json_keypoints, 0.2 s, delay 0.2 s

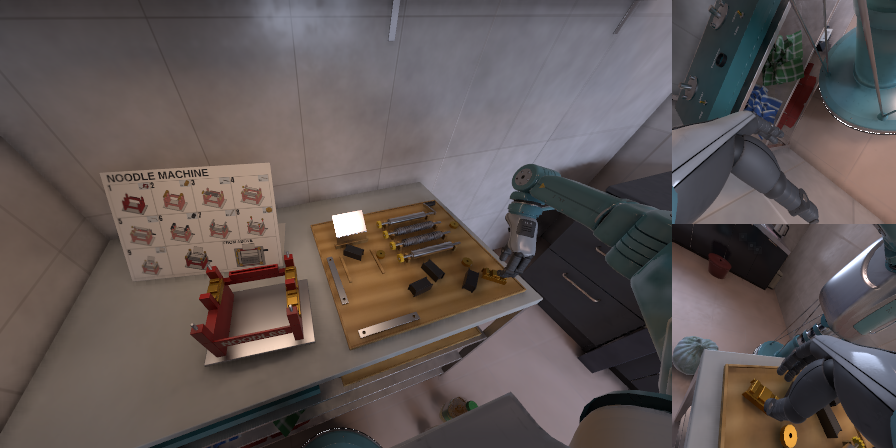R 357 -557 873, 0 0 -100, -76 66 1, 38, tips 15 20 124, 22 73 125, 4 74 125. L 25 337 610, -38 27 -89, -88 21 43, 96, tips 15 12 123, 21 -106 124, 4 -106 125. Base. Head -17 43. Camera 150 -24 1359, 69 -22 -69, -30 -95 0
{"right": {"points": [357.3, -557.8, 992.6, 378.8, -576.6, 872.4, 334.6, -538.3, 872.7], "thumb": [15.1, 20.1, 123.9], "index": [21.6, 73.2, 125.1], "middle": [4.3, 73.9, 124.9]}, "left": {"points": [70.1, 304.4, 716.2, -25.9, 348.5, 635.0, 75.8, 324.6, 584.6], "thumb": [15.2, 12.0, 123.1], "index": [21.2, -105.7, 124.2], "middle": [4.1, -106.2, 125.3]}, "base": [0.0, 0.0, 0.000], "head": [-0.302, 0.759]}

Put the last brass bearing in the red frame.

{"right": {"points": [356.3, -557.5, 953.0, 378.9, -576.8, 833.1, 334.8, -538.5, 832.9], "thumb": [15.3, 20.1, 124.0], "index": [21.6, 73.3, 125.1], "middle": [4.4, 73.9, 124.9]}, "left": {"points": [70.4, 304.2, 716.3, -25.6, 348.3, 635.1, 76.0, 324.4, 584.6], "thumb": [15.1, 12.0, 123.1]}, "base": [0.1, 0.0, 0.000]}
